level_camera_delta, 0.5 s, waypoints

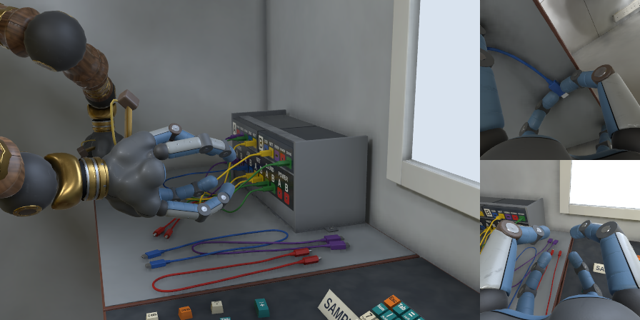R -43 198 773, 85 9 52, 32 70 -64, 54, tips 0 -37 179, 37 0 179, 0 37 179, -38 0 179. L -375 410 1353, 0 100 0, -88 0 -47, 11, tips 0 15 162, 143 0 160, 0 -16 162, -145 0 159. Base. Camera 1209, -1 23 97, 100 3 0

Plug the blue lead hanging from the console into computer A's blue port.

R500500500t500500500i499500499m500499499r500500500 L500486500500500500489t500486488i487500510m500522481r514500511 B500500500
